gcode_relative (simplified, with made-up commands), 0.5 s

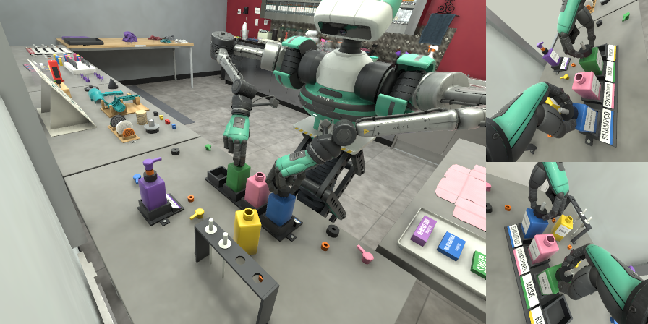R 429 -82 152, -1 0 -100, 77 64 0, 28, tips 15 26 124, 24 68 125, 6 69 125, -10 41 57, -22 41 51. L 435 108 150, -1 1 -100, -63 78 1, 27, tips 16 -26 124, 24 -68 125, 6 -68 125, -10 -41 57, -22 -41 52. Base. Camera 901 392 561, -61 -59 -53, -73 68 8

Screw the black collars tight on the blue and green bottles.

T1 G91 G1 X1.2 Y1.1 Z-0.4 A-0.5 B-0.1 C-44.8 S12.8
T1 M100 (ring) 0.4 1.3 -0.6
T2 G91 G1 X0.5 Y0.2 Z-0.6 A-0.3 B-0.1 C-43.7 S12.3
T2 M100 (thumb) -1.1 -0.3 -0.4
T2 M100 (ring) -0.9 -1.1 -1.0
T2 M100 (little) -0.5 -1.3 -1.2
